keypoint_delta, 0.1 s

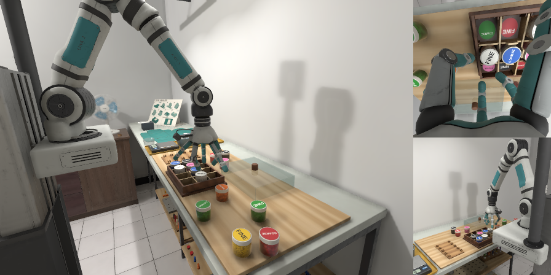R -20 286 706, 0 100 1, 56 0 83, 58, tips 0 -37 147, 113 -36 129, 22 30 147, -22 30 147, -113 -36 129. Base. Camera 1264, -1 25 97, 100 4 0

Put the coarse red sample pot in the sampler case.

R524500454496500496508501498i500500500m500500500r500500500l501500501
